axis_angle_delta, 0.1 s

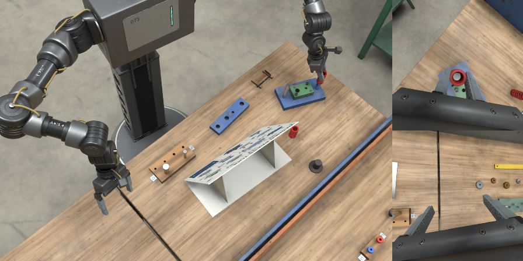R 560 -391 272, 40 -11 -91, 35 -90 26, 110. L 460 628 128, 35 24 -91, 58 -81 1, 31. Base. Camera 1124 -446 1679, -41 26 -88, 53 85 1

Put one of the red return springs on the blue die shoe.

right position: 0.0 0.0 0.0
left position: -0.1 0.0 -2.7; rotation: -0.10 0.99 -0.01 0.1; gripper: 0.0
base: 0.0 0.0 0.0
